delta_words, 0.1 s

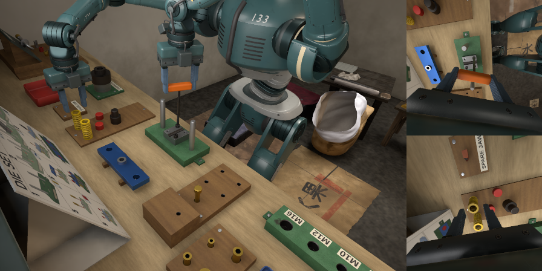R -346 484 742, 0 100 0, 73 0 68, 42. L -37 388 720, 0 100 0, 93 0 37, 69. Base. Camera 573, 4 61 79, 100 -7 0

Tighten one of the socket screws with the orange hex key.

R right 0 L down 5 cw 18 close 10 B500500500
